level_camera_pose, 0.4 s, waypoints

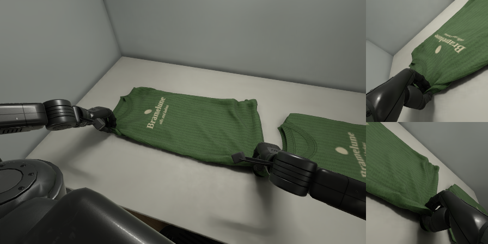R 226 532 236, 0 100 -1, 29 1 96, 2, tips 16 42 122, 21 59 125, 4 58 124, -12 55 122, -27 56 109. L -302 539 396, 0 100 -1, -29 -1 -96, 1, tips 17 -43 122, 21 -59 125, 4 -58 124, -13 -55 122, -28 -56 109. Base. Head 29 49. Camera 556, -2 78 62, 100 3 0
R556633309500600499529501596002t500500500i500500500m500500500r500500500l500500500 L425635349500600499471499404001t500500500i500500500m500500500r500500500l500500500 B500500500 E500500

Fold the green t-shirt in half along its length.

R556633309500600499529501596000t502518492i499487495m500495498r500499500 L424635349499600498471498404000t501482492i499512496m500505498r500502500l500501500
